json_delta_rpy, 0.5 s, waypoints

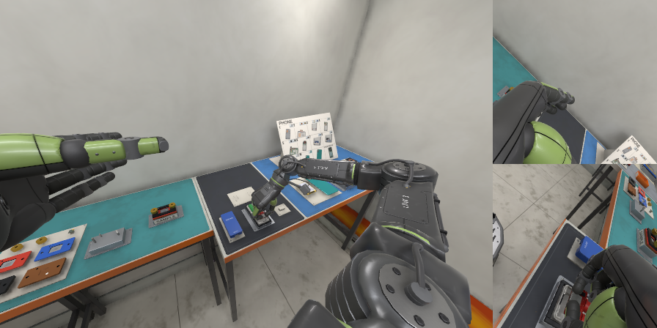R 367 -389 40, 0 3 -100, 25 97 3, 2, tips 18 34 106, 19 58 108, 6 44 64, -10 42 57, -22 41 52. L 306 -75 460, 22 -97 -14, -95 -24 22, 96, tips 15 12 123, 21 -106 124, 4 -106 125, -13 -107 122, -28 -104 102. Camera 89 -62 539, 64 -56 -52, -66 -75 0

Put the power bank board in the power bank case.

{"right": {"position": {"x": 0.9, "y": 1.0, "z": -13.7}, "rotation": {"roll": -1.1, "pitch": -4.0, "yaw": 0.5}, "grip": 0.00, "thumb": {"thumb_x": 0.0, "thumb_y": 3.7, "thumb_z": -1.9}, "index": {"index_x": 0.7, "index_y": -4.1, "index_z": -2.3}, "middle": {"middle_x": 0.0, "middle_y": 0.1, "middle_z": 0.0}, "ring": {"ring_x": -0.2, "ring_y": 0.2, "ring_z": -0.1}, "little": {"little_x": 0.7, "little_y": -0.9, "little_z": 0.5}}, "left": {"position": {"x": 0.2, "y": 0.3, "z": -0.1}, "rotation": {"roll": -0.1, "pitch": 0.0, "yaw": 0.0}}}
